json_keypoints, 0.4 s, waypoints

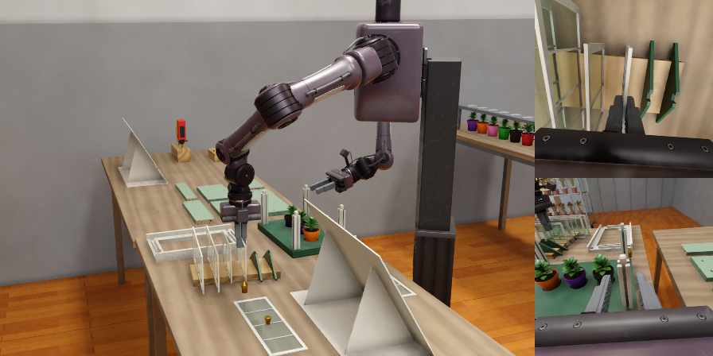R 294 -277 128, 78 56 -26, 59 -81 0, 34. L 434 227 98, 0 0 -100, -90 -43 0, 4. Base. Camera -29 1832 732, 22 -94 -26, -97 -23 -1
{"right": {"points": [199.7, -344.6, 159.6, 277.7, -254.9, 127.9, 309.4, -298.8, 128.0]}, "left": {"points": [434.0, 227.1, 217.5, 423.1, 222.1, 97.5, 444.4, 232.3, 97.5]}, "base": [0.0, 0.0, 0.000]}

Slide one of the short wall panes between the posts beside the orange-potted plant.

{"right": {"points": [199.9, -344.4, 159.5, 277.8, -254.7, 127.9, 309.6, -298.6, 128.0]}, "left": {"points": [434.0, 226.9, 226.3, 424.8, 222.6, 106.3, 442.9, 231.3, 106.3]}}
